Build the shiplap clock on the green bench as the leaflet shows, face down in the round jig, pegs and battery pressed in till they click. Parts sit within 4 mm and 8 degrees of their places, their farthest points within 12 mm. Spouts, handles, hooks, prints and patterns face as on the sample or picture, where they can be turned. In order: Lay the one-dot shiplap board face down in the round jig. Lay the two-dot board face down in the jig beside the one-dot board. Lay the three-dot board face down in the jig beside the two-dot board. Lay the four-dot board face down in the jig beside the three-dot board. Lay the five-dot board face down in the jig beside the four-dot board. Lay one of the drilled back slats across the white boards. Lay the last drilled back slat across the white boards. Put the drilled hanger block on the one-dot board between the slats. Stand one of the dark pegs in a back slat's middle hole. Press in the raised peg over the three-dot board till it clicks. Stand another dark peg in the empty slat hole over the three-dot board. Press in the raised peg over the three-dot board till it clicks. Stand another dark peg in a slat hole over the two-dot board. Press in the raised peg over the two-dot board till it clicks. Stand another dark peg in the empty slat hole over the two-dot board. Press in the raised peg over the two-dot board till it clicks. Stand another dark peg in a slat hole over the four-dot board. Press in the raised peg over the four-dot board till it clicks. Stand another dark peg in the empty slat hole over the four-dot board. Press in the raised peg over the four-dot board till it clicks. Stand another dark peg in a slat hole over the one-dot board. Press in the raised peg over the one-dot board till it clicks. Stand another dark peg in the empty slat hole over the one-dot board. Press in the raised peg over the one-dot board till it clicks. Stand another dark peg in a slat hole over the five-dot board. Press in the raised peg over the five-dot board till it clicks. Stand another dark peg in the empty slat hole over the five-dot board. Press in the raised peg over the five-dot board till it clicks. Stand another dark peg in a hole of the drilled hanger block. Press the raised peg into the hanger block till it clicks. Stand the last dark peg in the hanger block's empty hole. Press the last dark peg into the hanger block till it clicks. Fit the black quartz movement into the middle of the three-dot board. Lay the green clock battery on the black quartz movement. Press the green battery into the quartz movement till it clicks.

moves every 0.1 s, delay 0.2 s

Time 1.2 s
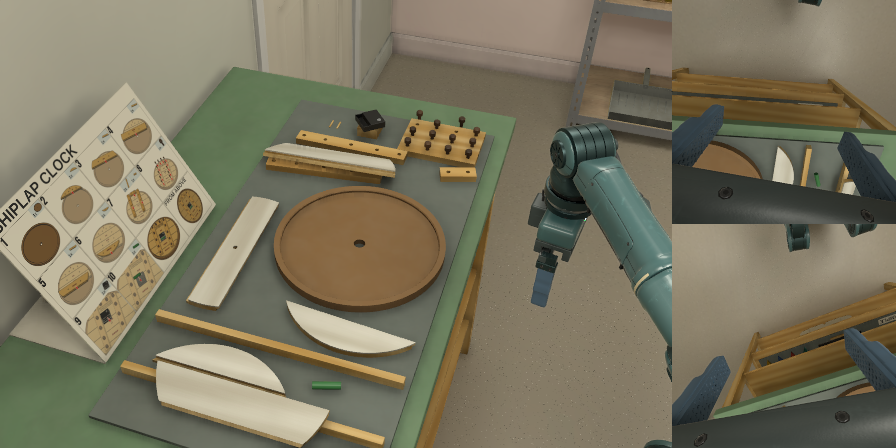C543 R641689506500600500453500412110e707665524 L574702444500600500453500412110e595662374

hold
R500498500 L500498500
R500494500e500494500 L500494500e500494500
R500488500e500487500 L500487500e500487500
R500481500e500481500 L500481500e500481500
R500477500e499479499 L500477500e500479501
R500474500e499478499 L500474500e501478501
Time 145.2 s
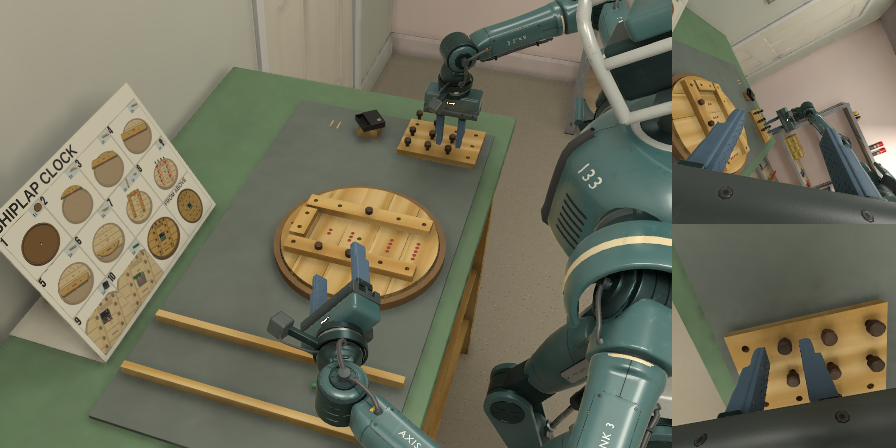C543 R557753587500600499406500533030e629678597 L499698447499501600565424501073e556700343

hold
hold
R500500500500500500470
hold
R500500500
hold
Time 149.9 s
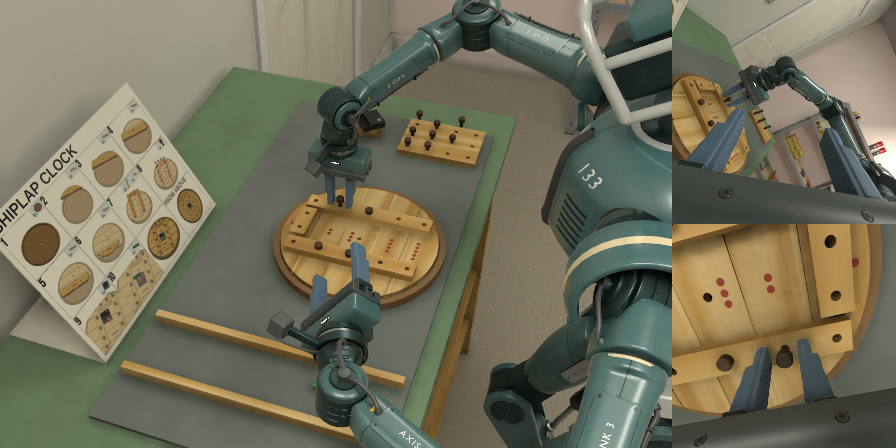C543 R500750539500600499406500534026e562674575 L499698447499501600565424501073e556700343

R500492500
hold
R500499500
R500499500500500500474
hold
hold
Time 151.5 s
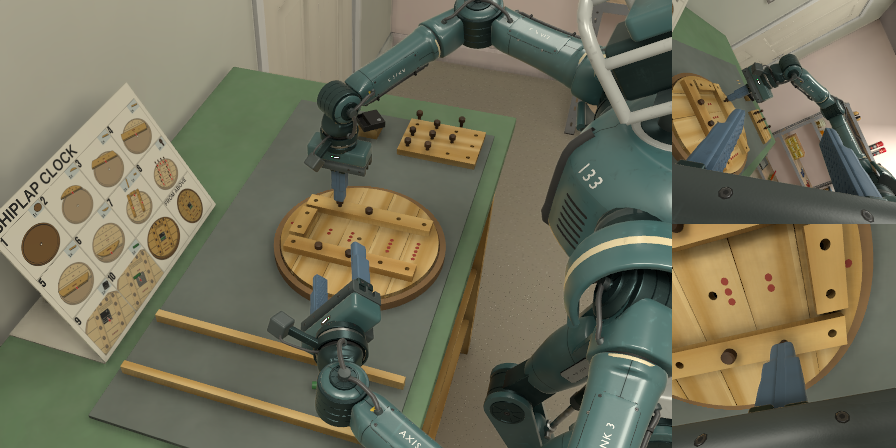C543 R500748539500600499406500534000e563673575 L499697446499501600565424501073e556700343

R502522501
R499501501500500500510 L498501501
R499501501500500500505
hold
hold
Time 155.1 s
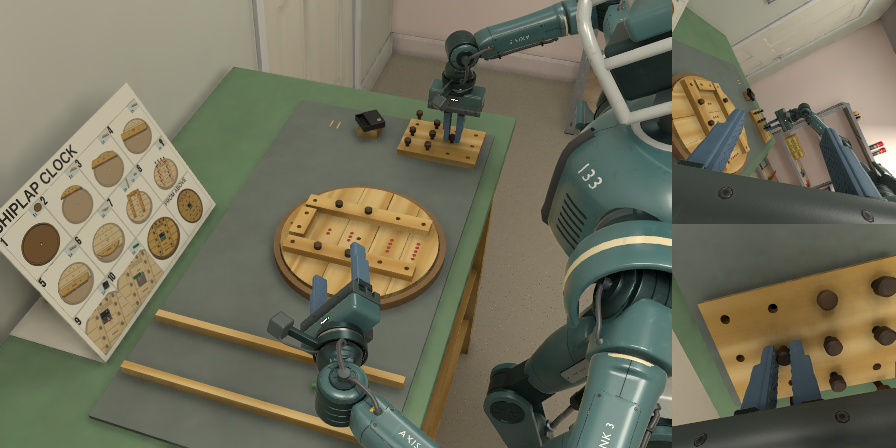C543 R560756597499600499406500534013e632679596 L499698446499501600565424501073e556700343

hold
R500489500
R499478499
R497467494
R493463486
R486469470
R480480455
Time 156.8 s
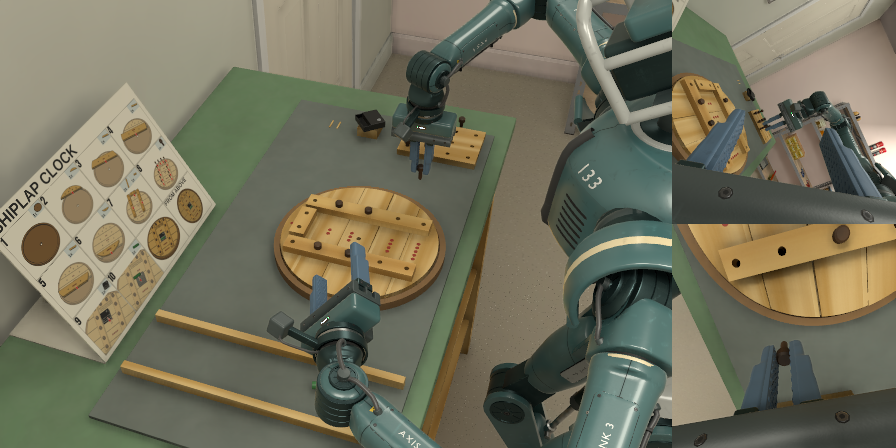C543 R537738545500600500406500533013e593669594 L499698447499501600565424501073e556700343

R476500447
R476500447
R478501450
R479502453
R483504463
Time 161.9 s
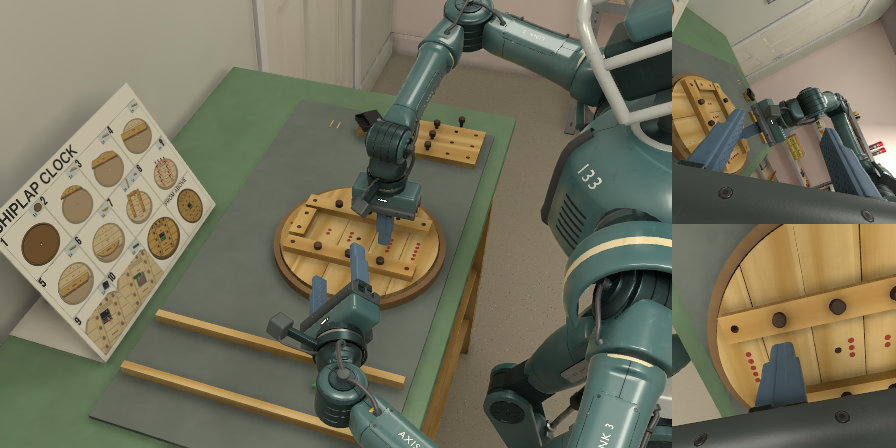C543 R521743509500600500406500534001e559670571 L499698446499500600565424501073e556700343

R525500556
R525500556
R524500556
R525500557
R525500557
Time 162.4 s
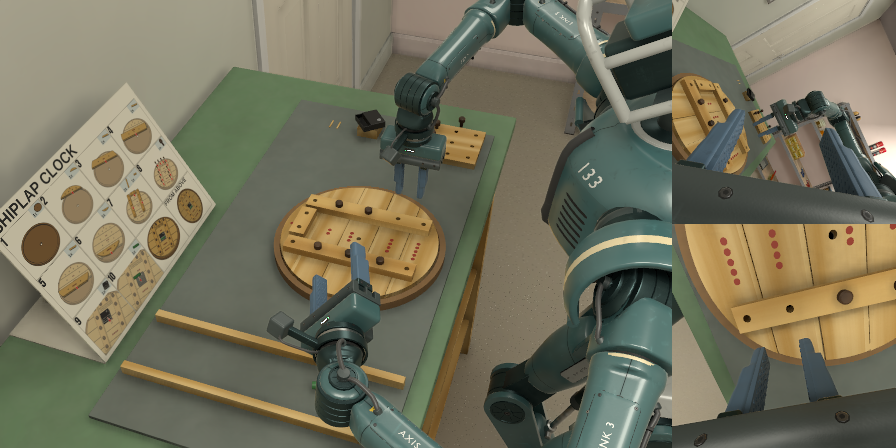C543 R534741538500600499406500533030e585670591 L499698446499501600565424501073e556700343

R525500557
R524500556
R524500556
R525500556
R525501556
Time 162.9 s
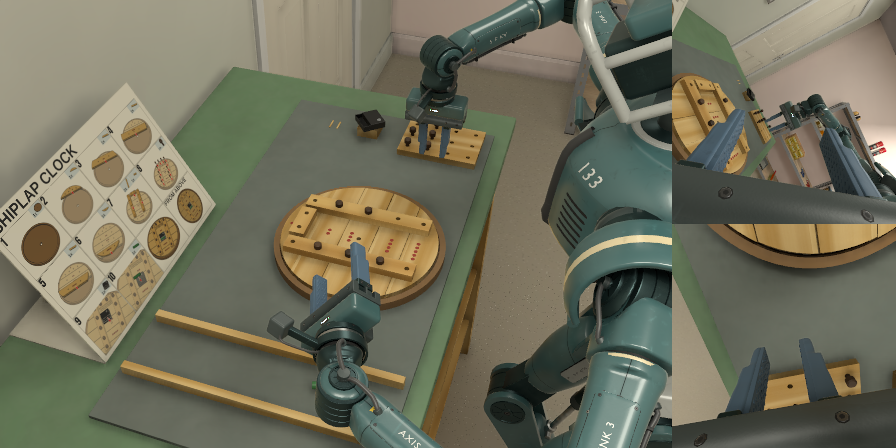C543 R547741568500600499406500533030e615675598 L499698446499501600565424501073e556700343

R525501556
R525502557
R524505554e522507494
R521511545e515506495
R516516535e508504497
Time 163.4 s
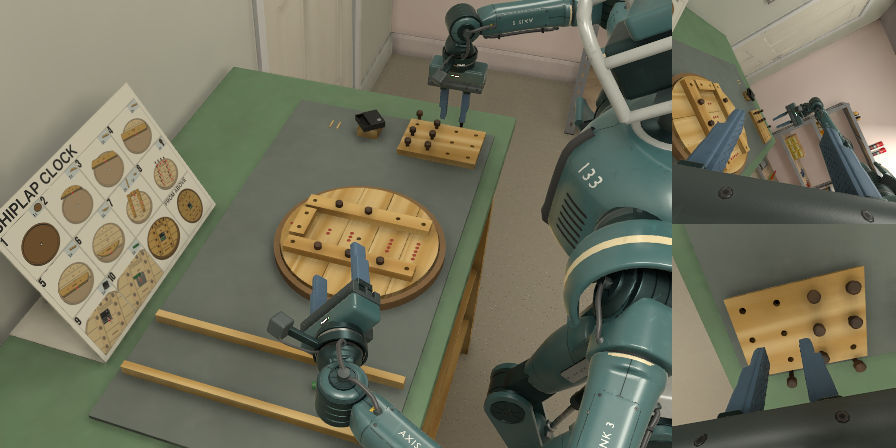C543 R560741598500600499406500533030e635678596 L499698446499501600565424501073e556700343

R508518520e501501499
R503518507
R499511500
hold
hold
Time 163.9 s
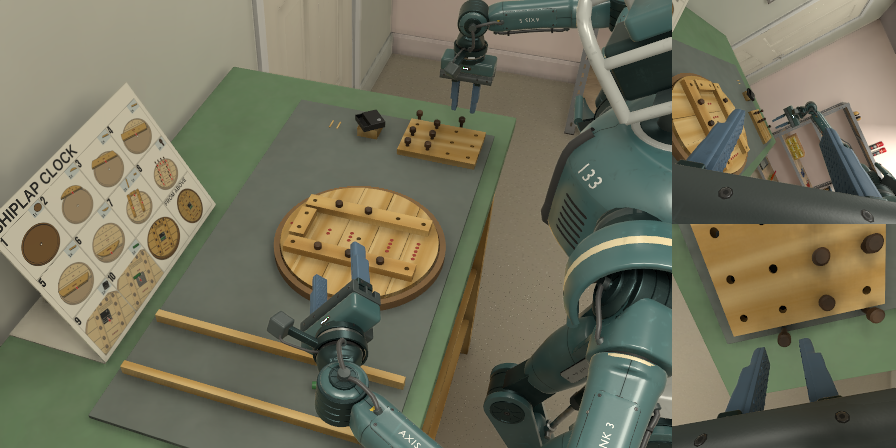C543 R567749613500600499406500533030e639680595 L499698447499501600565424501073e556700343

R500500500
R500501500
R500505500
R500510499
R500513499
R500513500
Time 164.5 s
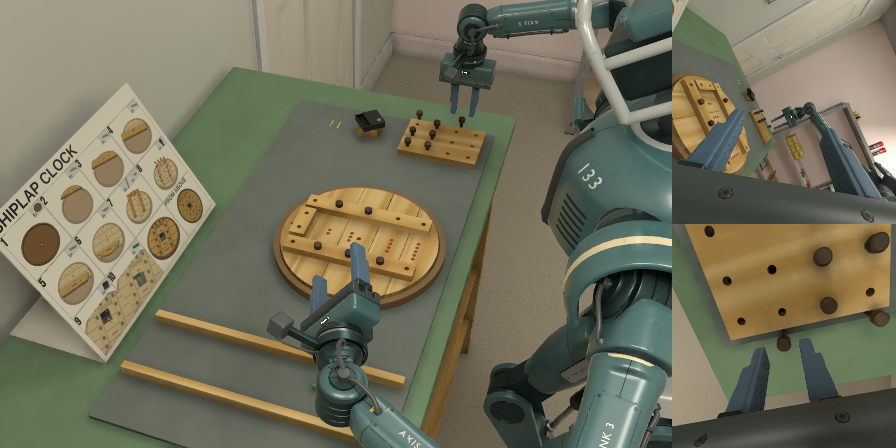C543 R567751613500600499406500533030e638680595 L499698446499501600565424501073e556700343

R500508500
R500502500500500501500
hold
R500500500500500500470
R500500500
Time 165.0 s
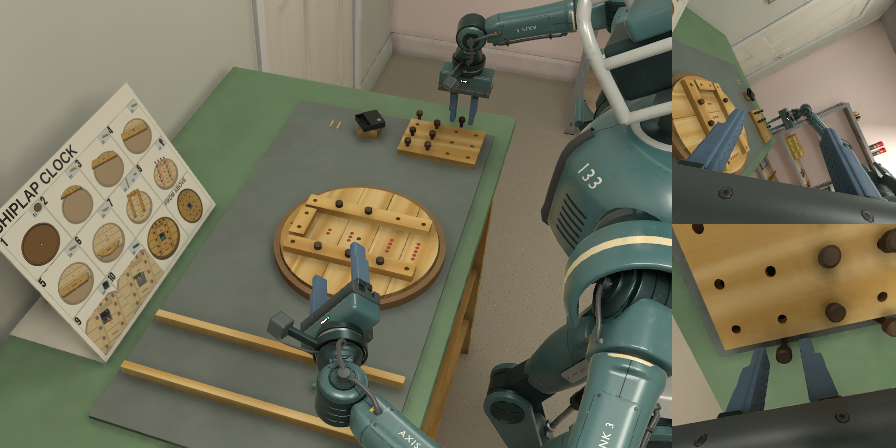C543 R567756613500600499406500534030e637680595 L499698447499501600565424501073e556700343

hold
hold
hold
hold
hold
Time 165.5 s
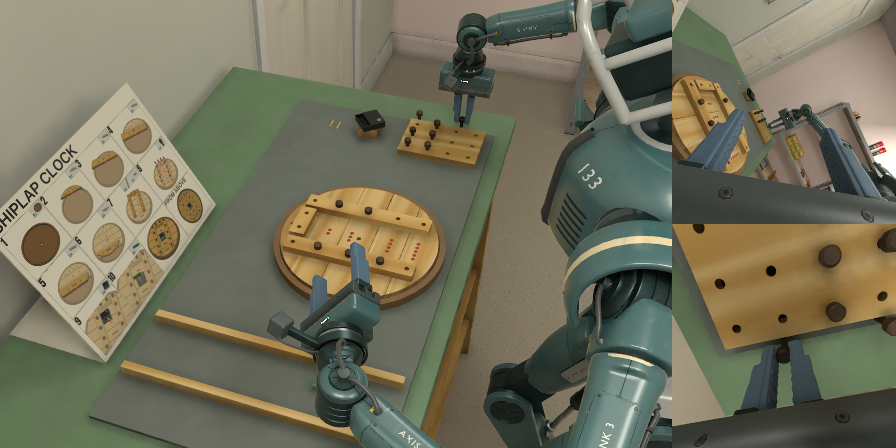C543 R567756613500600499406500534013e638680595 L499698447499501600565424501073e556700343

hold
R500490500
R499479499
R496467494
R493463486
R486470471
R479482457
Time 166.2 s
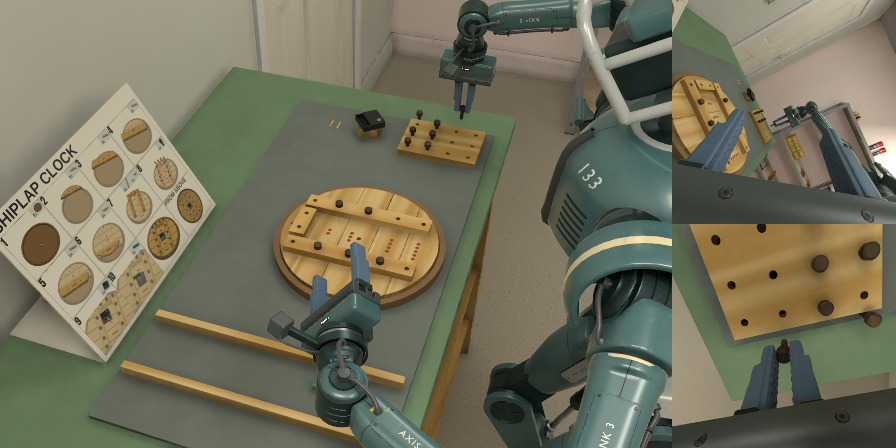C543 R566746611499600499406499533013e639680595 L499698447499501600565424501073e556700343

R475491449500500500500
R475496447
R476499448
R475500447e464489504 Le500499500
R475501448e459486502
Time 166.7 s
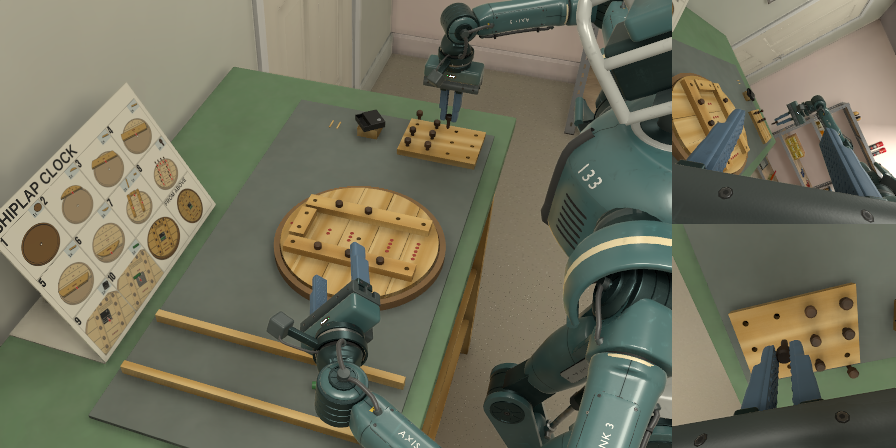C543 R555738587500600500406500534013e631678597 L499698447499501600565424501073e556700343

R475500448
R476500448
R476500448
R475500448
R476500449
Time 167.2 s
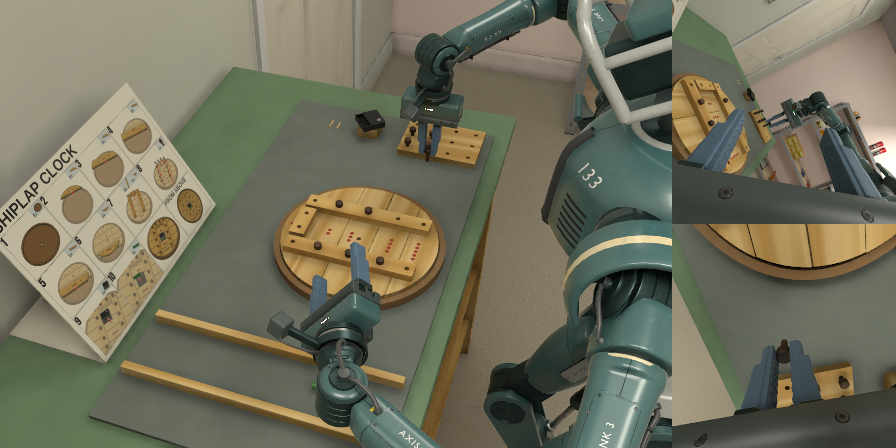C543 R542738560500600500406500534013e609672597 L499698447499501600565424501073e556700343

R476500450e450490481
R478501453
R482503464
R488505475
R494504488
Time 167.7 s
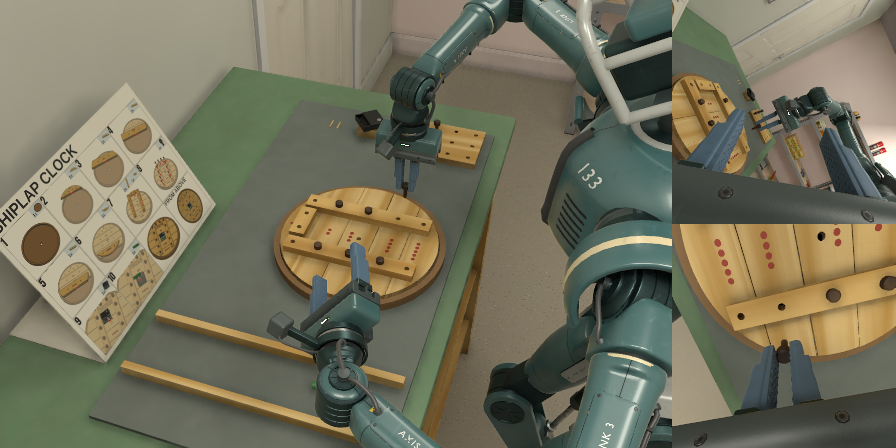C543 R529739532500600500406500534013e578667587 L499698446499501600565424501073e556700343

hold
hold
hold
hold
R500507501
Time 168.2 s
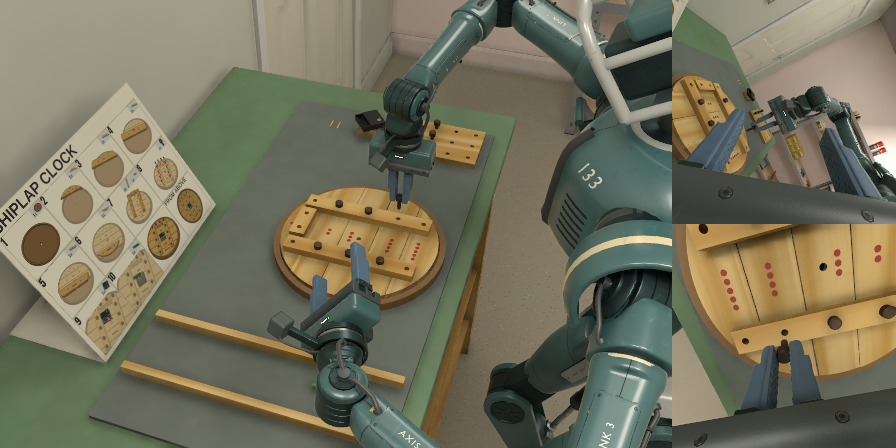C543 R528740529500600500406500534013e575668585 L499698447499501600565424501073e556700343

R500514501
R500517500
R500516500
R501515500
R500511500
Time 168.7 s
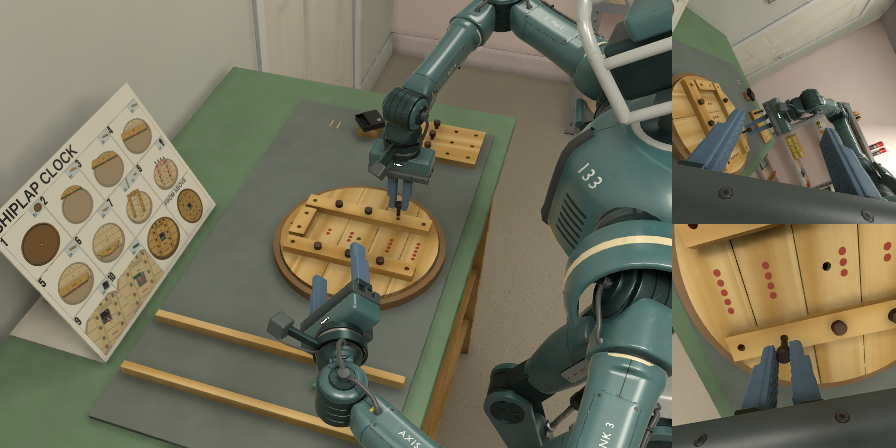C543 R527745529500600500406500534013e575670585 L499698447499501600565424501073e556700343

R500509500
R500510500500500500513
R500510501
hold
hold
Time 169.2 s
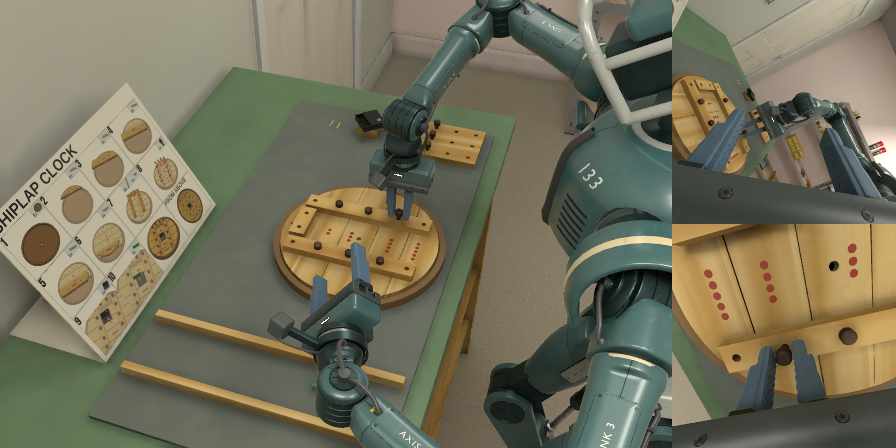C543 R528751529500600500406500534023e574673584 L499698446499501600565424501073e556700343

R500498500
R500491500
R500484500
R500485500
R500492500
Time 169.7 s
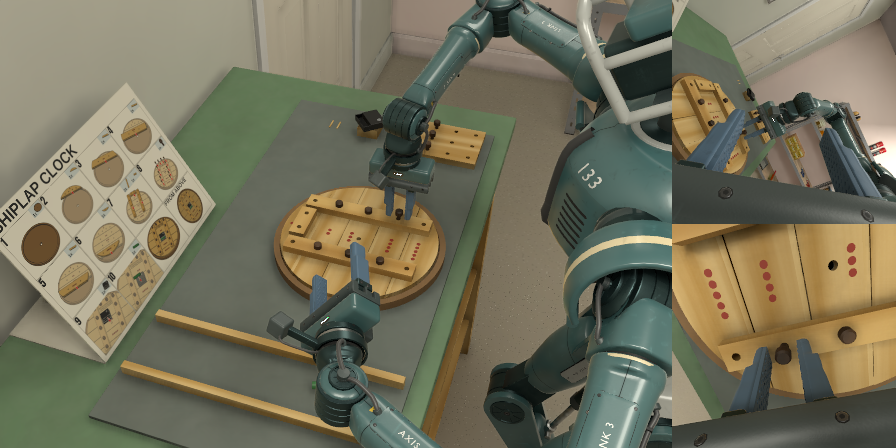C543 R528749529500600500406500534026e574673585 L499698447499501600565424501073e556700343

R500497500
hold
hold
R499500501500500499474
hold
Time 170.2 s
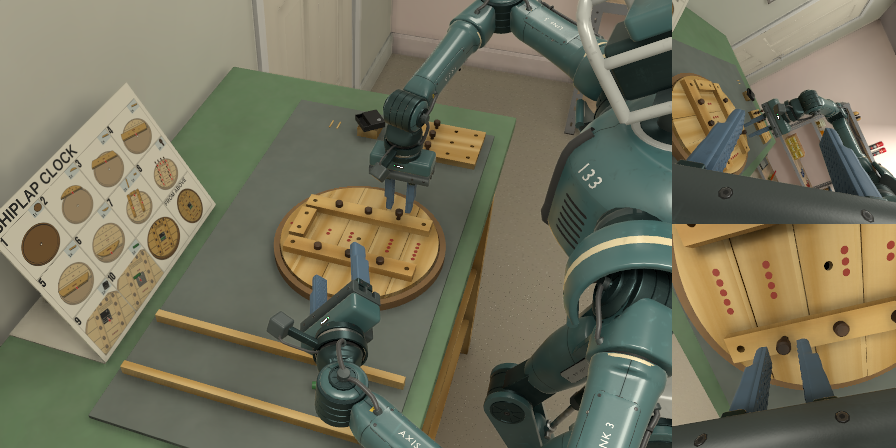C543 R528746529500600500406500534026e575671585 L499698446499501600565424501073e556700343

hold
hold
hold
hold
R501501499
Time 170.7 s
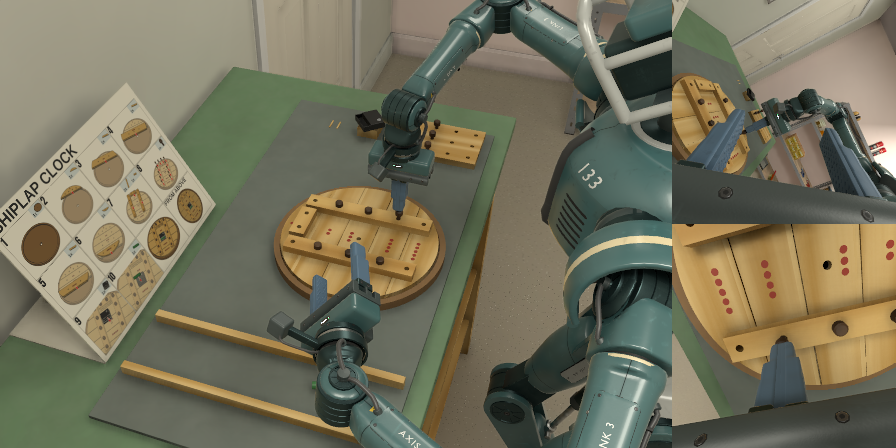C543 R527746530501600500406501534000e574671585 L499698446499501600565424501073e556700343

R501505499
R500510500e499501500
R500513500e497502498
R500514500
R501518500
R501521501
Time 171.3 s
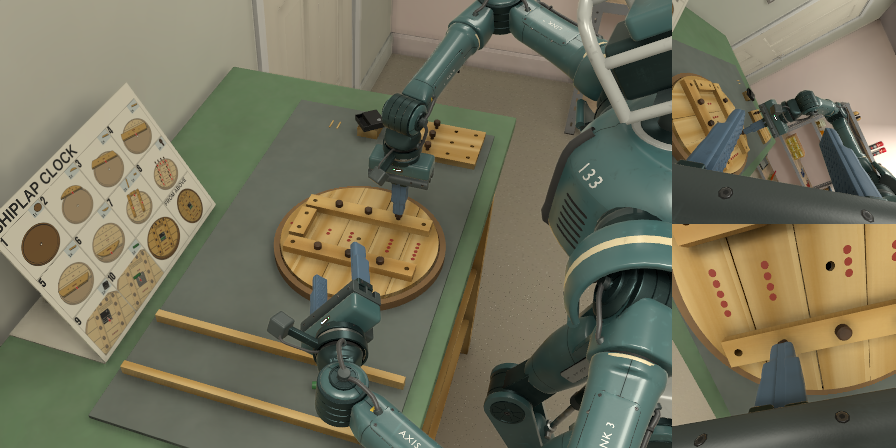C543 R527748529500600500406500534000e574671584 L499698446499501600565424501073e556700343

R501519501
hold
hold
R501503501
R502491504
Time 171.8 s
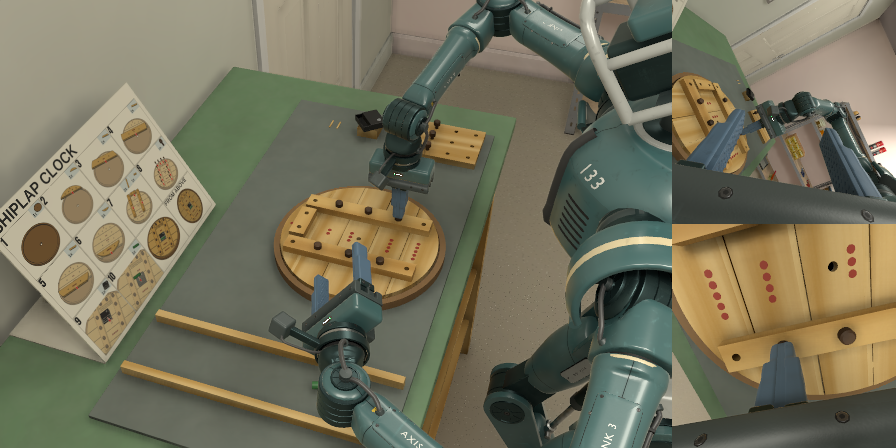C543 R528750529500600500406500534000e573672584 L499697446499500600565424501073e556700343

R506481519
R511475536500500501530
R515482550
R517492555
R518498558e549503517
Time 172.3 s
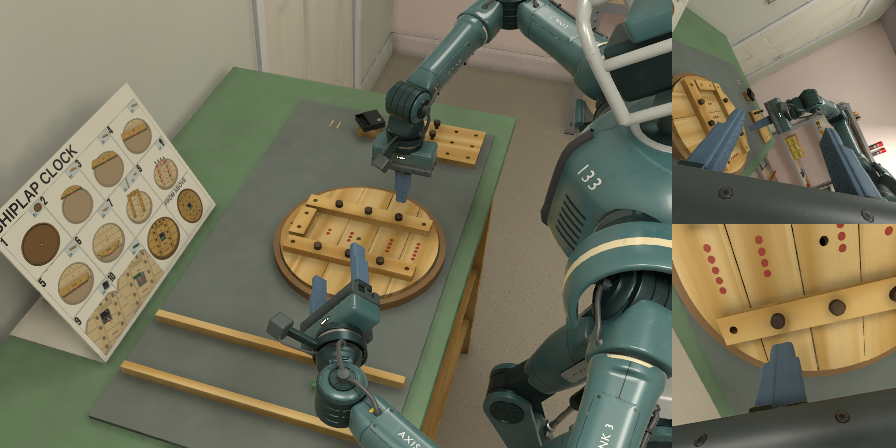C543 R530743537500600500406500534000e582670589 L499698446499500600565424501073e556700343

R518499559e548502513
R517500558
R517503557
R517507555
R517513552
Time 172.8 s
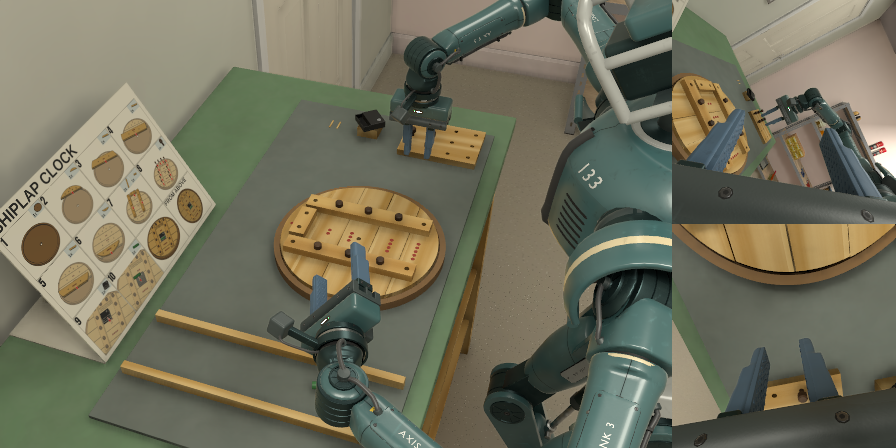C543 R540741571500600499406500534030e611673598 L499698446499501600565424501073e556700343

R513523539
R507530523
R503528510
R500520502
R500511500500500500500
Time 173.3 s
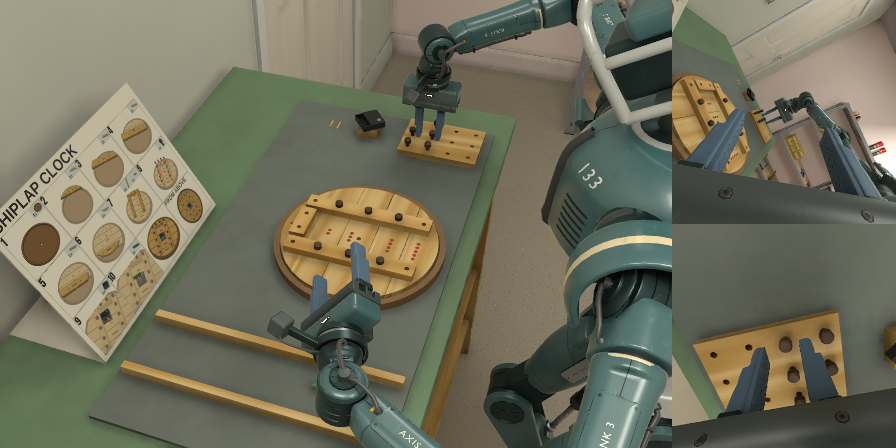C543 R546750590500600499406500534030e619676598 L499698447499501600565424501073e556700343

hold
hold
hold
R500500500500500500470
hold
hold
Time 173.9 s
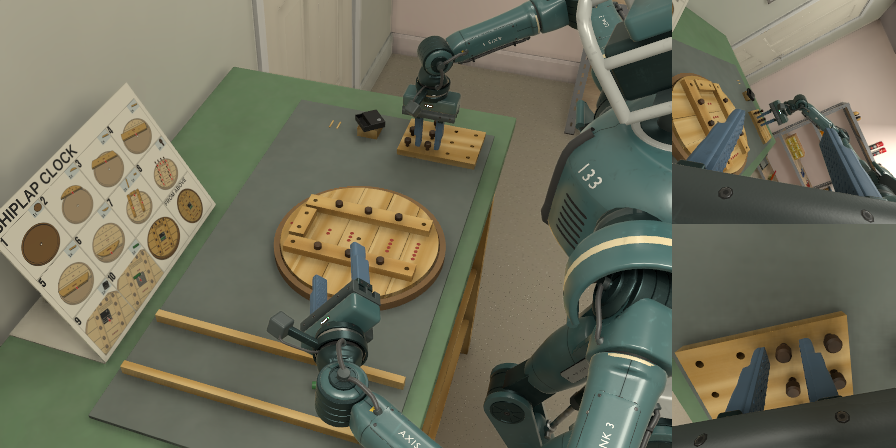C543 R547756591500600499406500534030e618677598 L499698446499501600565424501073e556700343

hold
hold
hold
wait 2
R500489500
R499476498
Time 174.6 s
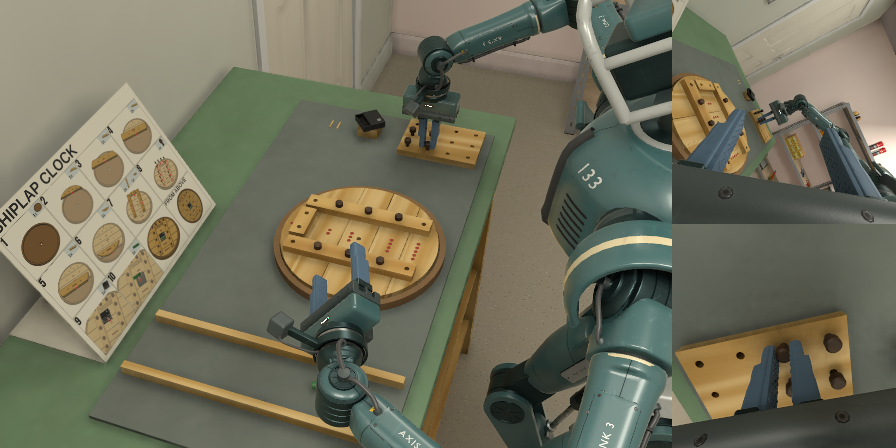C543 R547756591500600499406500534012e618677598 L499698446499501600565424501073e556700343

R492464492
R484461483
R472470470e470486498
R464484460
R459493455
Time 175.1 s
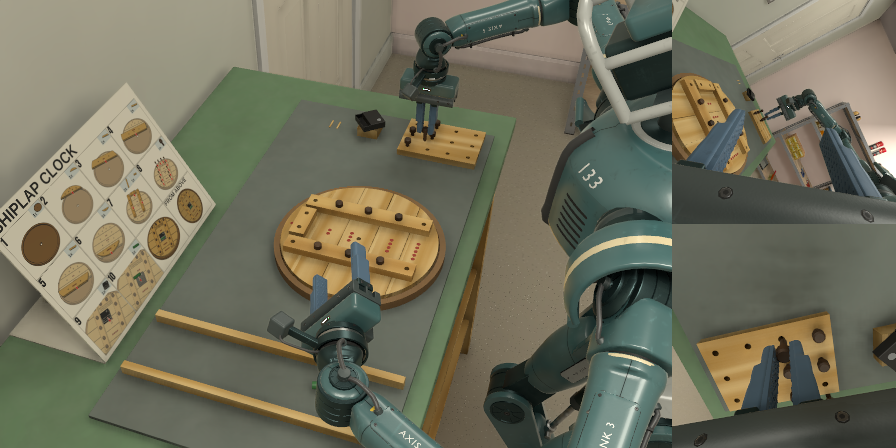C543 R543743588500600499406500534012e617675598 L499698447499501600565424501073e556700343

R458498453
R458500453
R459500453e448492479
R459500454
R459499454
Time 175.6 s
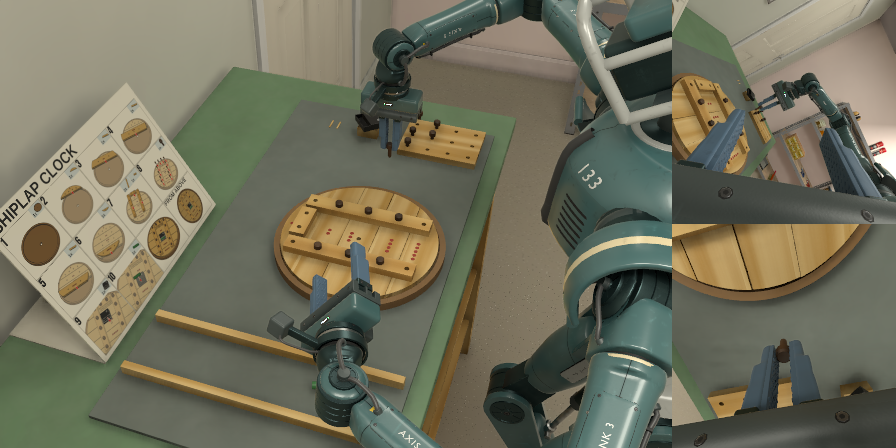C543 R522738564501600500406501534012e591670593 L499698447499501600565424501073e556700343

R459500453
R458500453
R458500453
R459501455
R460500456
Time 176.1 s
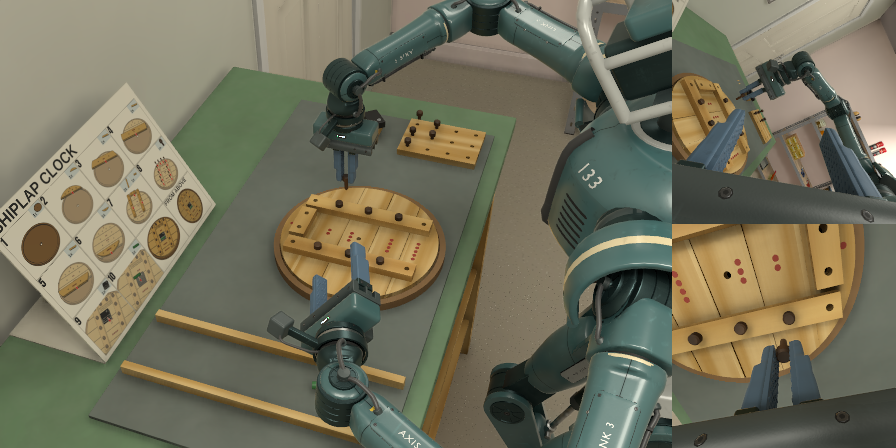C543 R500738539501600500406501534012e564669576 L499698447499501600565424501073e556700343

R463501458
R470504467
R480506478
R490504490
hold
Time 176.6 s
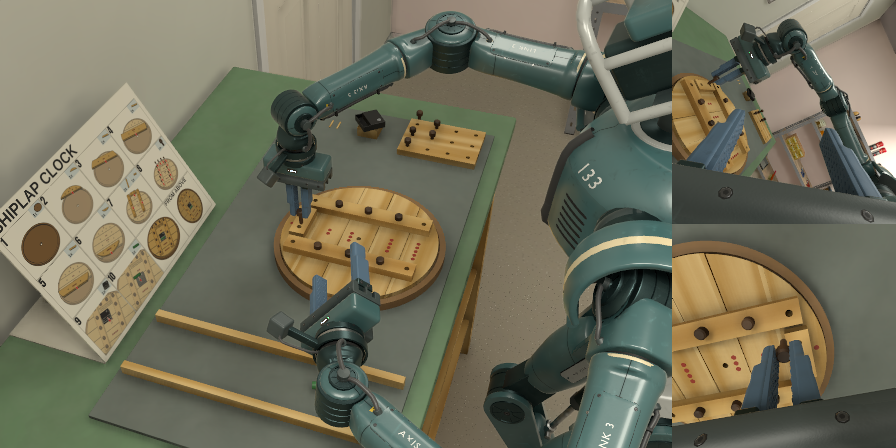C543 R481739517501600499406501534012e546673551 L499698446499501600565424501073e556700343

hold
hold
R499500501
hold
R500504500
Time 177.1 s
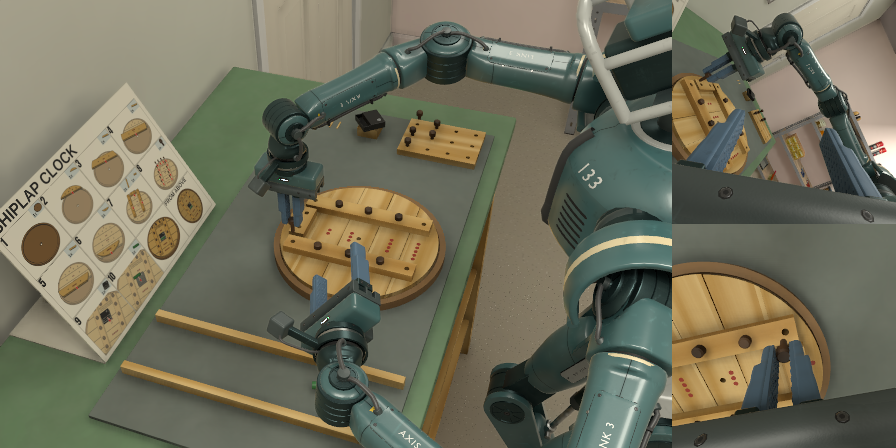C543 R478740514500600499406500533012e545674548 L499698447499501600565424501073e556700343

R499510501
R499515501
R499517501
R500516500
R500512500
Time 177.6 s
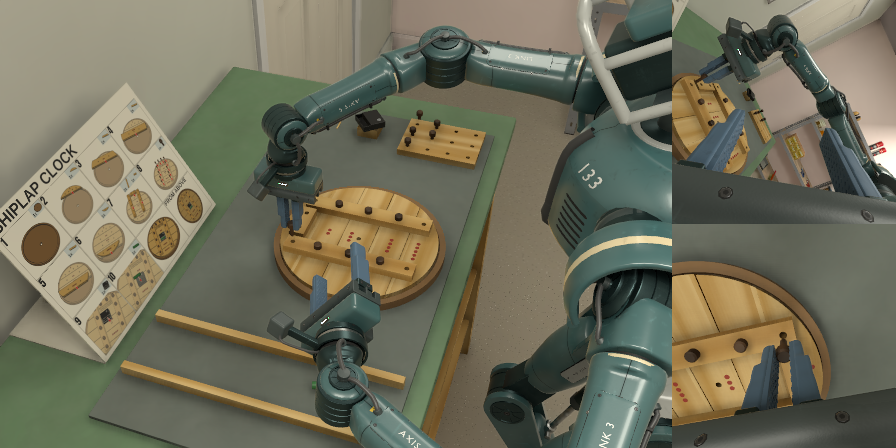C543 R478744515500600499406500533012e544676547 L499698446499501600565424501073e556700343

R500510500
R500510500
R500511500500500500514
hold
hold
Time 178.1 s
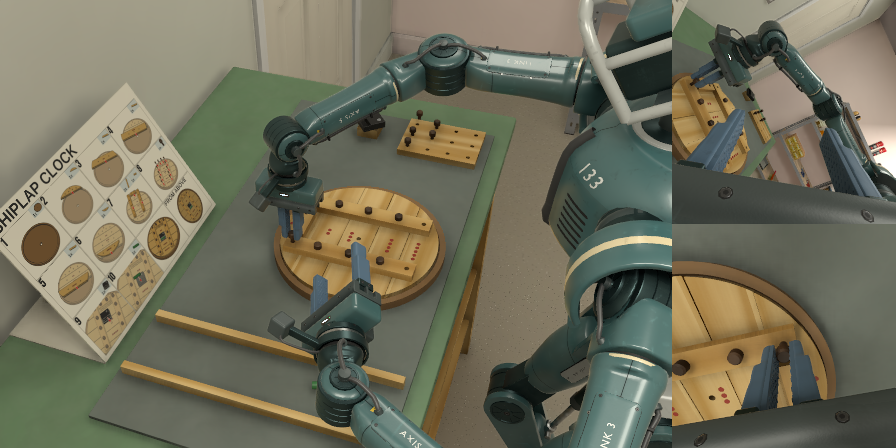C543 R478750514500600499406500533013e544680546 L499698446499501600565424501073e556700343

hold
R501495499
R500487499
R500483500
R500488500
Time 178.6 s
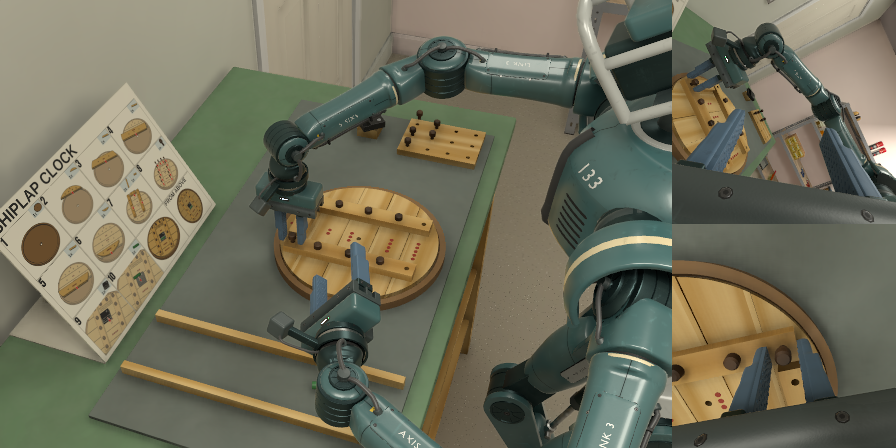C543 R478751515500600499406500533026e544680546 L499698446499501600565424501073e556700343

R500495500
hold
hold
R500500500500500500474
hold
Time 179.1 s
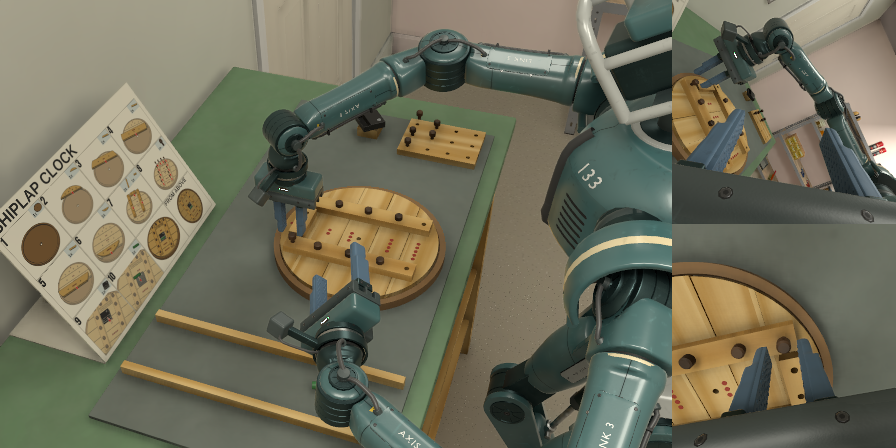C543 R478746514500600499406500534026e544677547 L499698447499501600565424501073e556700343

hold
hold
hold
hold
hold
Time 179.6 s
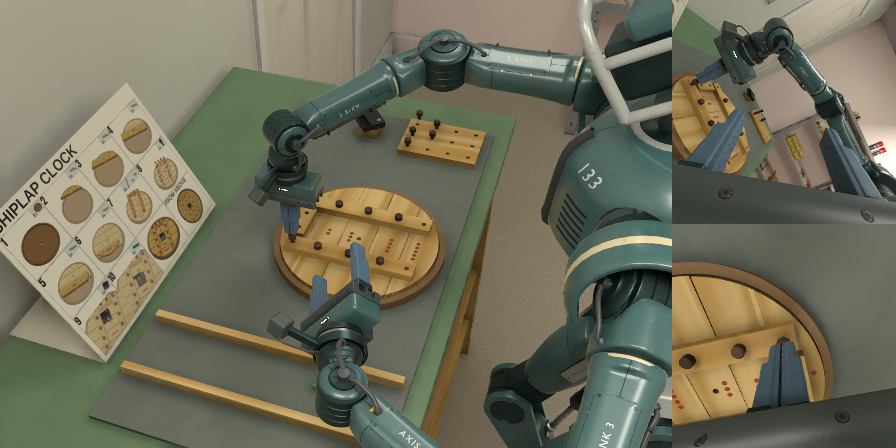C543 R478745514500600499406500534000e544677547 L499698446499501600565424501073e556700343

R500505500
R500510500
R500513500
R500513500
R501518500
R501521500
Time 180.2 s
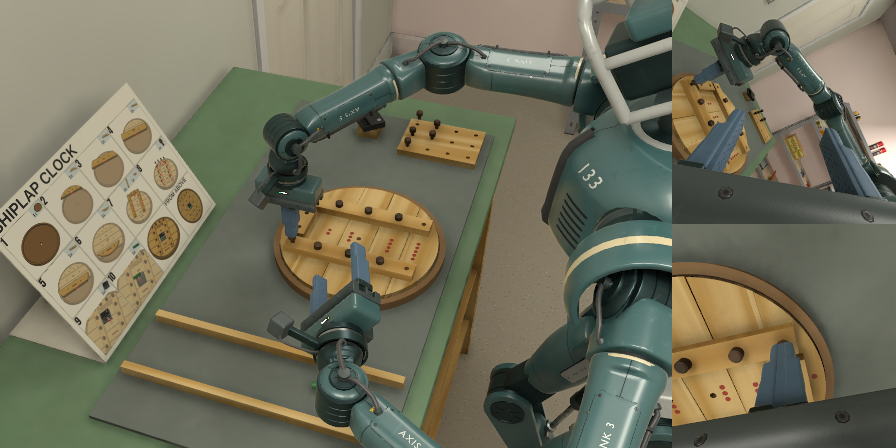C543 R477747514499600499406500534000e544678547 L499697446499501600565424501073e556700343

R502521500
hold
hold
R500504501e499498499
R502492503
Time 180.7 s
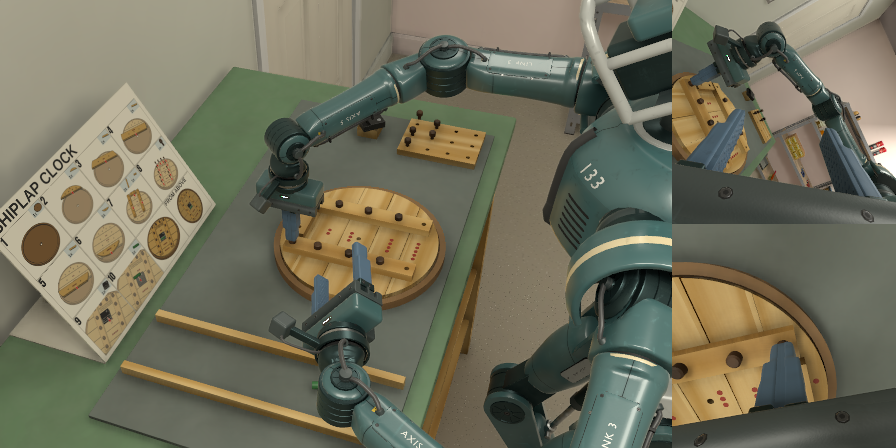C543 R478750514499600499406499534000e544680546 L499697446499500600565424501073e556700343

R512481514
R523475527500500500530
R532482539
R535491544
R538497546
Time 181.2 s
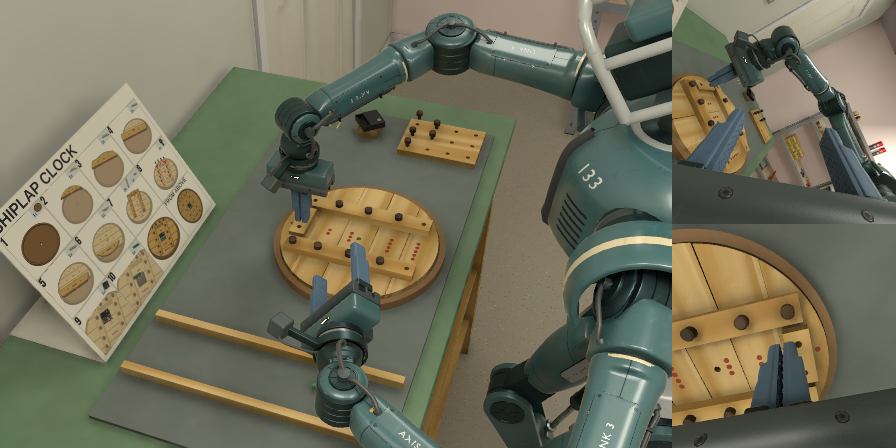C543 R484742522500600500406500533007e548674555 L499697446499501600565424501073e556700343

R538499545
R538500545e539495538
R537501545e541495534
R538501545
R538500545
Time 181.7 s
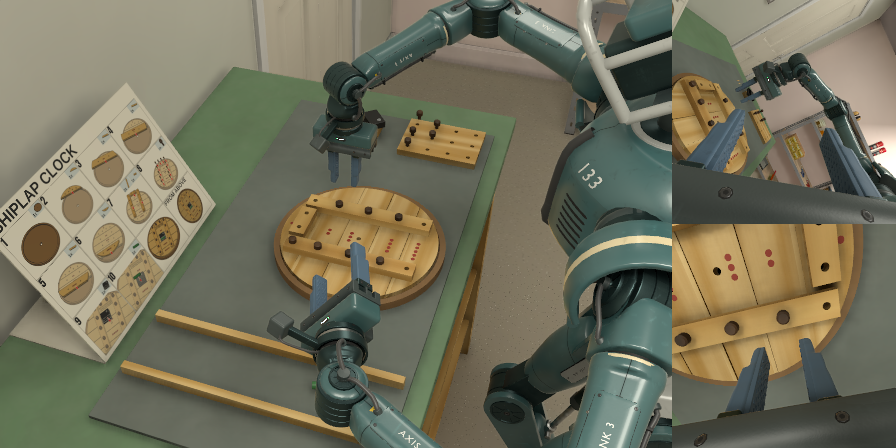C543 R504741546500600499406500533030e567670579 L499698446499501600565424501073e556700343

R537500546
R537500546
R537500545
R538501545
R538501545
